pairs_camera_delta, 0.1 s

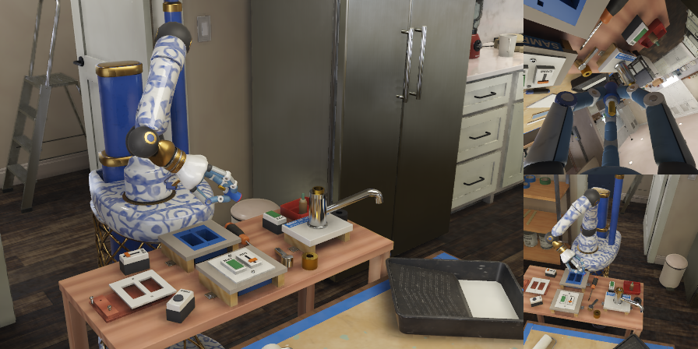R -84 44 1536, 76 48 44, 41 -88 25, 17, tips 0 -16 146, 15 10 146, -14 8 146. Base. Camera 787, -1 -93 -36

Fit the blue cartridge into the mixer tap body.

position x=+61 y=-18 z=+18 rotation rx=-3.4 ry=-10.9 rz=+4.1 grip=+11 thumb thumb_x=+0 thumb_y=+30 thumb_z=-20 index index_x=-37 index_y=-23 index_z=-33 middle middle_x=+36 middle_y=-21 middle_z=-32 | base forward=+0 left=+0 turn_left=+0.0
